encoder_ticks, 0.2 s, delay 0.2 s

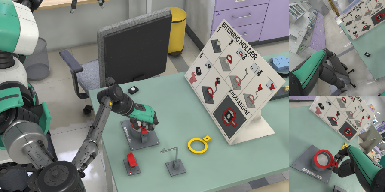R joints 138 81 -119 137 63 -75 68, 459 -256 73, 2 -2 -100, 99 -14 2, 14, tips 15 32 124, 24 61 126, 6 61 125, -10 43 56, -22 42 51. L joints 120 52 -52 114 88 -115 57, 422 187 334, 0 0 -100, -100 0 0, 96, tips 15 12 123, 21 -106 124, 4 -106 125, -13 -107 122, -28 -104 102. Torso joints 177. Base. Camera 125 -1000 955, 31 68 -67, 91 -41 0
3620,2968,692,3609,2766,1200,2817,14,15,32,124,24,61,126,6,61,125,-10,43,56,-22,42,51,3418,2641,1452,3342,3051,738,2701,96,15,12,123,21,-106,124,4,-106,125,-13,-107,122,-28,-104,102,177,0,0,2048

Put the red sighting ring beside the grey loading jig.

3613,2971,689,3605,2765,1210,2815,1,17,43,121,23,55,124,6,57,124,-10,43,56,-22,42,50,3418,2640,1451,3341,3051,738,2701,96,15,12,123,21,-106,124,4,-106,125,-13,-107,122,-28,-104,102,178,0,0,2048
